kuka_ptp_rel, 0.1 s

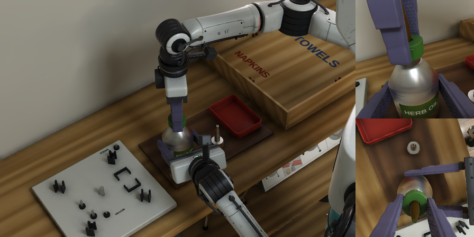R joints 92 8 -86 60 -91 95 -160, 557 -39 957, 0 0 -100, -55 84 0, 42. L joints 9 -2 -22 104 23 -48 159, 559 -42 877, 71 -60 -37, -64 -77 0, 79. Torso joints 354. Base. Camera 48 831 2013, 35 -60 -72, -88 -47 -3

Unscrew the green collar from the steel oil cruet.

R: PTP_REL {A1 -0.01, A2 0.01, A3 0.03, A4 0.01, A5 0.00, A6 0.02, A7 -0.27}
R: GRIP(32.5)
L: GRIP(69.2)
